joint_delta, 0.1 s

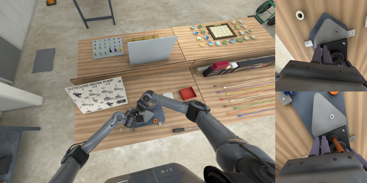R joints 36 20 -73 78 -68 -43 54, 359 -72 82, -3 4 -100, -97 24 4, 9. L joints 16 16 -60 87 -63 -66 6, 284 23 80, 3 -4 -100, 90 -43 5, 9. Torso joints 659. Base. Head -12 69. Camera 215 -11 966, 36 -7 -93, -20 -98 0

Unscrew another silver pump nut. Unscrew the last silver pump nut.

R557505409508525553262497 L425479592511552444665497 B500500500
